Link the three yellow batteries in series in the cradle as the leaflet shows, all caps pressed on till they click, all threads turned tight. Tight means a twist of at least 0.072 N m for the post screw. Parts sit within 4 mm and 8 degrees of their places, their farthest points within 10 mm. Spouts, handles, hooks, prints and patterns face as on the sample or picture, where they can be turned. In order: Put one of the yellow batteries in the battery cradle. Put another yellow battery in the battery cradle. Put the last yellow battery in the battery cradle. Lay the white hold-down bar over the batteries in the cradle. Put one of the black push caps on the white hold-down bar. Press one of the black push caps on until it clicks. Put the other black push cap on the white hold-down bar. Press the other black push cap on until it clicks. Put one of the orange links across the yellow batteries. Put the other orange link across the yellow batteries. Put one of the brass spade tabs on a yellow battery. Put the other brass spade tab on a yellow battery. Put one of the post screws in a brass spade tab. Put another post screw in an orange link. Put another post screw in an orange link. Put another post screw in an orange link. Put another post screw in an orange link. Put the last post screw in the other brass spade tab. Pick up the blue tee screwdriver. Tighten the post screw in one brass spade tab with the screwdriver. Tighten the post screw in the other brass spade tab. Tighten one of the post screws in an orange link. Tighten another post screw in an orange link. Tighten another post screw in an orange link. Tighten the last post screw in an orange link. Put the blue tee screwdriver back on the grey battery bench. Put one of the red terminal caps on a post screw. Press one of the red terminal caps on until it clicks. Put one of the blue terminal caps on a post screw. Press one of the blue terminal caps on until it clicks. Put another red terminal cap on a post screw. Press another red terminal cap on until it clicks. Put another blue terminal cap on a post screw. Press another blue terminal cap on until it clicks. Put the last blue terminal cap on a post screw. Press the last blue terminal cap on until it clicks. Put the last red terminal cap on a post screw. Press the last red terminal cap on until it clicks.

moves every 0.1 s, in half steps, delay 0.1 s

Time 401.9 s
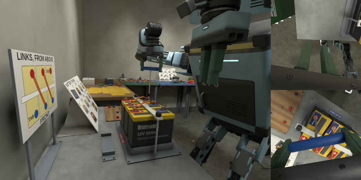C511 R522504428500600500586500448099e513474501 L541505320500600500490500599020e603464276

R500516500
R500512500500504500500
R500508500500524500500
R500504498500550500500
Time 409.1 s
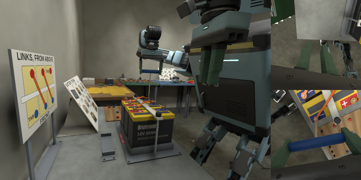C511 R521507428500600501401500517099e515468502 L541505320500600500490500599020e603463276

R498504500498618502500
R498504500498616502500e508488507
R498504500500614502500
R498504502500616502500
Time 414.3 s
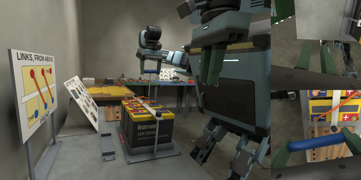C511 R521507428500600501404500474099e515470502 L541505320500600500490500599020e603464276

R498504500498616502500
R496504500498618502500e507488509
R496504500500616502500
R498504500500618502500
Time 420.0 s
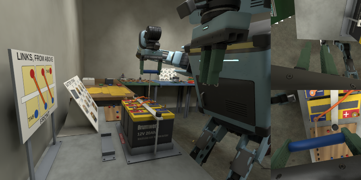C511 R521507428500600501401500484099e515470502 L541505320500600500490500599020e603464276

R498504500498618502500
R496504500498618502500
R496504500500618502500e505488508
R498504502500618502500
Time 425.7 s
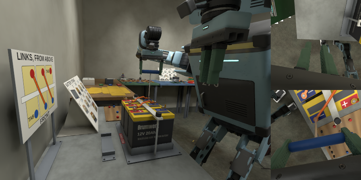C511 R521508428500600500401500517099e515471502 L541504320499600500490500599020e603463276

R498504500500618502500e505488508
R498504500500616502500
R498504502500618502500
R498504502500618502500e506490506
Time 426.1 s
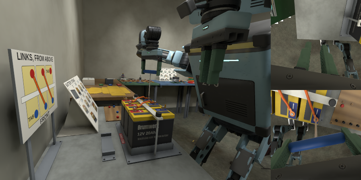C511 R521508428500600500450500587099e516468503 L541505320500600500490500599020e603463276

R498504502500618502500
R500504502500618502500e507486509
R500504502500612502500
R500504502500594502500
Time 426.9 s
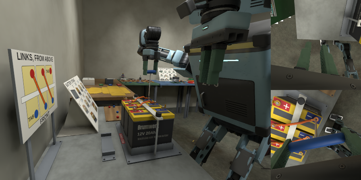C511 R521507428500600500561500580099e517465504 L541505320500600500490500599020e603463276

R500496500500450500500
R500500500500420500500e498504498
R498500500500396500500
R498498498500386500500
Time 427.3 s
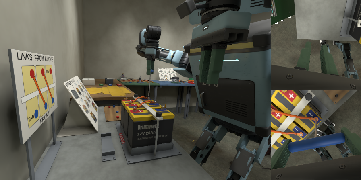C511 R521507428500600500508500600099e516466504 L541505320500600500490500599020e603463276

R500500498500384500500e496506496
R500500498500384500500
R500500498500384500500
R500500498500386500500
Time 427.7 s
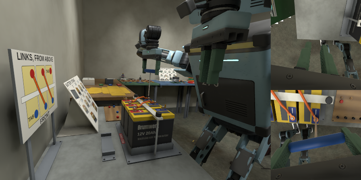C511 R521507428500600500428500570099e515469503 L541504320500600500490500599020e603463276

R500500500500386500500e496510496
R502500500500384500500
R502498498500384500500
R502500498500384500500e496508496
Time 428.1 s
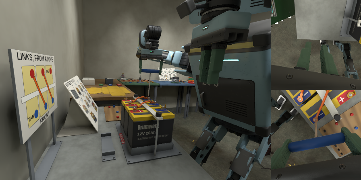C511 R521507428500600500400500490099e514472502 L541505320500600500490500599020e603463276

R502500500500384500500
R502500500500384500500
R502500500500384500500e496510496
R500500502500384500500
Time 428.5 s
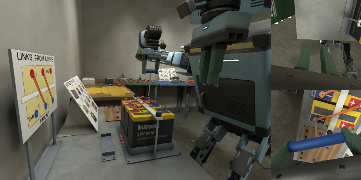C511 R522507428500600500444500417099e513474501 L541505320500600500490500599020e603463276

R500498502500386500500
R502500500500384500500e496510496
R500500500500384502500
R500500502500384502500
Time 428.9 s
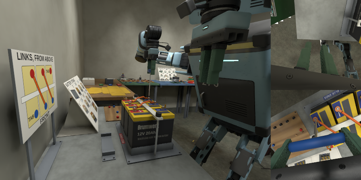C511 R522507428500600500528500404099e513476500 L541504320500600500490500599020e603463276

R500500502500388500500e498510498
R500500502500408500500e504490504
R500500502500434500500
R500506500500464500500
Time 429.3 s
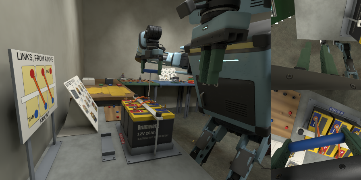C511 R522507428500600500582500443099e513477501 L541505320500600500490500599020e603464276

R500510500
R500508500
R500504500500500500500
hold
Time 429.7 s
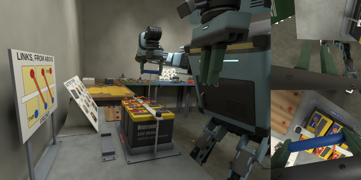C511 R522508428500600500586500448099e513477501 L541504320500600500490500599020e603463276

hold
R500504500500526500500
R500504498500554500500e502492504
R500504498500584500500
R500504498500606500500
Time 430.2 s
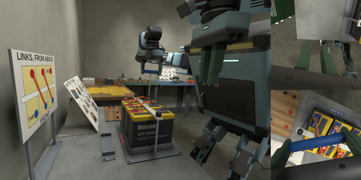C511 R522508428500600500569501427099e513476501 L541504320500600500490500599020e603463276

R500504498498616500500e504490506
R500504498498618500500
R498504498498618500500e506486506 Le502498500
R498504498498618500500
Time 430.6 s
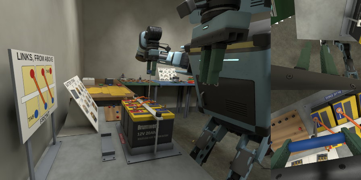C511 R522508428500600500490500400099e514473502 L541504320500600500490500599020e603463276

R498504498498618500500
R498504498498618500500e506488504
R498504498498616500500
R498504498498616502500
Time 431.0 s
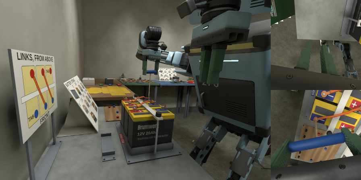C511 R522508428500600500417500444099e515471502 L541504320499600500490500599020e603463276

R498504498500618502500e504488504
R496504498500614500500
R496504500498584500500
R500500500500488500500 L498500500
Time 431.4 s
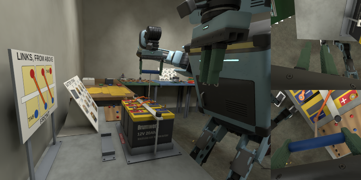C511 R521508428501600501403501523099e515469503 L541504320500600500490500599020e603463276

hold
hold
hold
hold
R498502500500524502500
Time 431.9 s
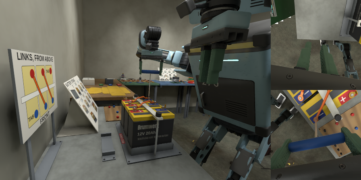C511 R521508428500600501401500510099e515469502 L541504320500600500490500599020e603463277

R498506500498548502500e506492504
R498506500498558502500
R498506500498554502500
R498506498500534500500
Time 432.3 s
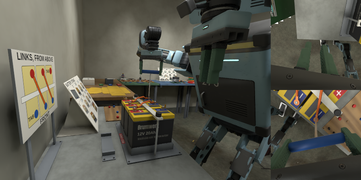C511 R521508428500600500409500542099e516468503 L541504320499600500490500599020e603463277

hold
L500500500
R498506500498502502500
hold
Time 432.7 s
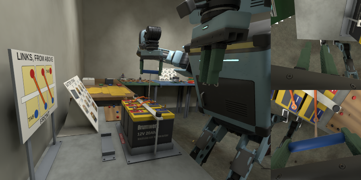C511 R521508428500600501413500550099e515468503 L541504320500600500490500599020e603463277

R498504500
R498494500 L496500504502494498500
R498480498 L493500508506486494500
R497460488496500502500 L491500515513474489500
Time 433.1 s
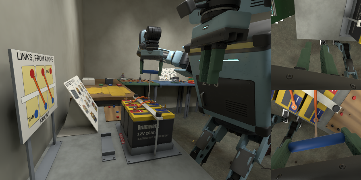C511 R521508428500600500414500550099e516468503 L541504320501600502486499599020e602463277

R500448474492496503500 L489498521517462485500
R499466454488490503500 L484498525519454483500
R496484436482484505500e488486469 L480498531521450481500
R495498422476482506500 L478498533523448479500
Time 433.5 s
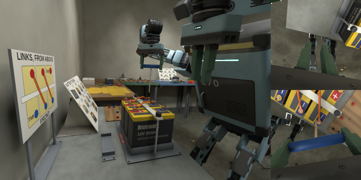C511 R521499420498600492411502546099e514464497 L538504325509598517457489590020e598464279

R498506414472480506500 L478496533525448480500e486508507
R498510410470478506500 L476496532525446480500e488510505
R498510410470478506500 L476496530523446479500e494510502
R498510408470478506500 L476496530524446477500
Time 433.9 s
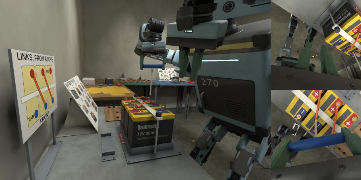C511 R520500401496596472405505531099e510466490 L532503333513591539424484562020e595466281

R498508408469478508500 L474496532524446477500
R498508410469480508500 L474496532523446479500
R498508410470480506500e484524463 L474494530523446481500
R500508412470480506500e488522463 L474494524523452481500
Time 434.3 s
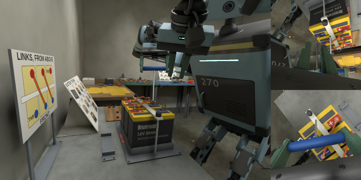C511 R520502381498587451401505514099e506471481 L527502339506580559403490523020e595470280

R500508412471480508500 L478496523519460483500
R499508418474480506500 L483498515513470489500
R499506430476482504500 L489498509508480495500
R499504450482488505500
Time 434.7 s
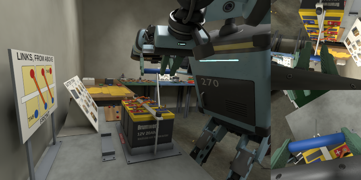C511 R519504363502576435400502498099e504477472 L522501343496572569400499495020e596471279

R500502470488494503500 L500500502502498498500
R501500486494496502500
R500500496
hold
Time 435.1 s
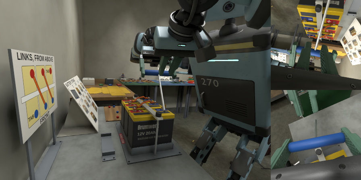C511 R520504357504571429400499493099e503479470 L522501344495571570400500493020e596472279

hold
L500506506
L497512512500500502500
L495520522498498502500e496496504
L494526528
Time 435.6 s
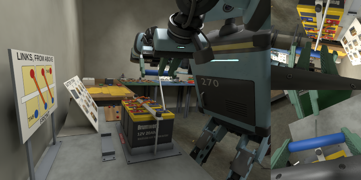C511 R520504357504571429400499493099e503479470 L521503346495571570400500493020e595472279

L496526530
L496526526
L499518520
L499512512
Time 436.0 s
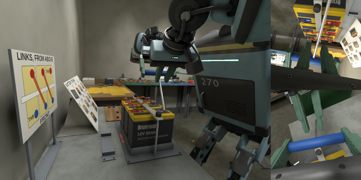C511 R520504357504571429400499493099e503479470 L520509352494571570400499492020e593473280

hold
hold
L500500500
hold
L500500500500498500480
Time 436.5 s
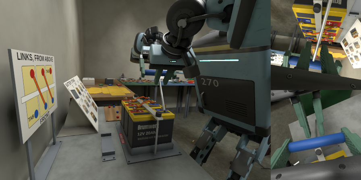C511 R520504357504571429400499493099e503479470 L520510353494571570400499492020e592474281

hold
hold
hold
hold
hold
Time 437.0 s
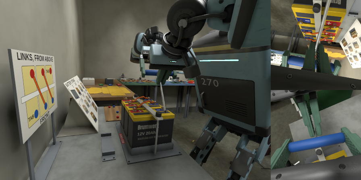C511 R520504357505571429400500493099e503479470 L520510353493571570400499491005e593474280

R498500500500502500511
hold
hold
hold
